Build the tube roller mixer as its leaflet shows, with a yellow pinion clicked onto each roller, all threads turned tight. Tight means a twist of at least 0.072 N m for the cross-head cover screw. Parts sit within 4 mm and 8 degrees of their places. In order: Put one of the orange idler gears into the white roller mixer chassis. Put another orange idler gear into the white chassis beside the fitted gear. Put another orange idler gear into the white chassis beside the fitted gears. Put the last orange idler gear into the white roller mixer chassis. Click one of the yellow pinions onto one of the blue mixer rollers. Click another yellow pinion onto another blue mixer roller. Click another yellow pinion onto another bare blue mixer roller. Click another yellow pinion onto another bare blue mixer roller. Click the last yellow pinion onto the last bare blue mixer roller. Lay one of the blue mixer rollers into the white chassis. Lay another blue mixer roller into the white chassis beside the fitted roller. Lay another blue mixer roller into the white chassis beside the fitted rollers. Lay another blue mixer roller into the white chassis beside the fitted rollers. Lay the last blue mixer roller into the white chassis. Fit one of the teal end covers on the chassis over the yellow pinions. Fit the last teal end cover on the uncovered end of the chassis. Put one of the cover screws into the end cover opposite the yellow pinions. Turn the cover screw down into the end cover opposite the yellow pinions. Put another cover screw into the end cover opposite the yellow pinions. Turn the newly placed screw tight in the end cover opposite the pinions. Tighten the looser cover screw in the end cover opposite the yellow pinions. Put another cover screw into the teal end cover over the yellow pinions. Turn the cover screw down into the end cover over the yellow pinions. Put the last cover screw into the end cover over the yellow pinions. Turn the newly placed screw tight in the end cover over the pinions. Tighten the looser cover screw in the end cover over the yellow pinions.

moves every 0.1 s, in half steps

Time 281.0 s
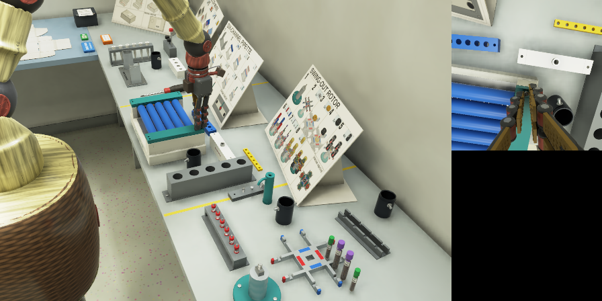C535 R482688555500600501555500417008e436540499

hold
hold
hold
R496496498500548500500
R496496501500598500500
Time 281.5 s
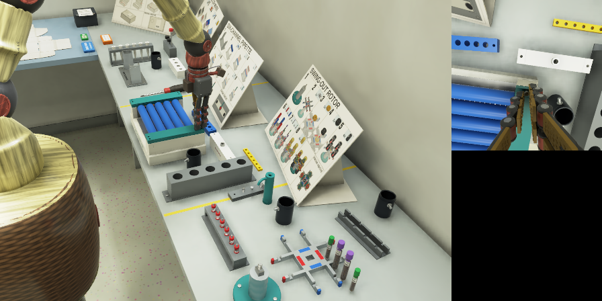C535 R482688555500600500547500412008e436540500

R495496504500626500500
R498496504500628500500
R498496504501628502500
R501496504501630502500
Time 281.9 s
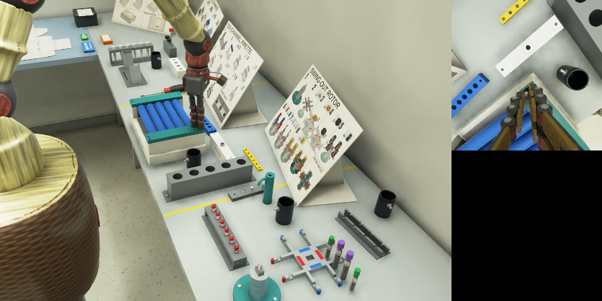C535 R482688556500600500464500407008e435541500

R502496503503630500500
R502496503502630499500
R504496502500628500500
R506496501500628500500
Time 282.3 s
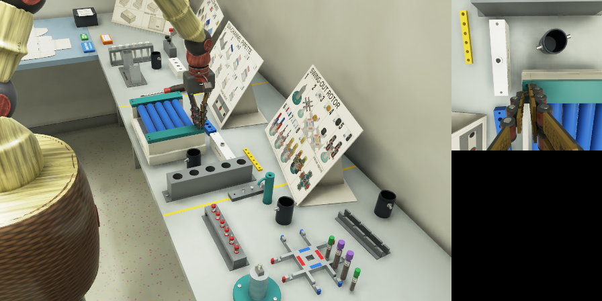C535 R482688557501600500405500469008e436541501

R507496500503628500500
R507496500502628499500
R508496497502628499500
R506496495502628499500
